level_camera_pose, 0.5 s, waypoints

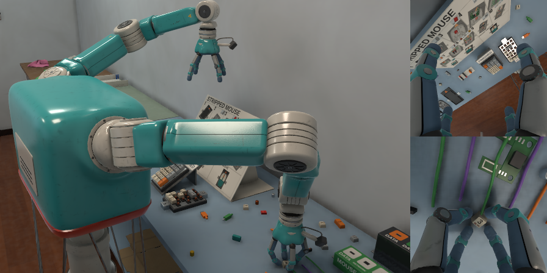R 222 685 837, 1 100 0, -100 1 -4, 28, tips 0 -21 123, 21 0 123, 0 21 123, -21 0 123. L 9 296 1336, 0 100 0, 57 0 -82, 126, tips 0 73 123, 73 0 123, 0 -73 123, -73 0 123. Base. Camera 702, 0 37 93, 100 -1 0
R556671459501600500400501496028t500500500i500500500m500500500r500500500 L502574584500600500557500418126t500500500i500500500m500500500r500500500 B500500500

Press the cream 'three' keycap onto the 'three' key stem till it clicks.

R556671459501600500400501496000t500510500i490500500m500491500r510500500
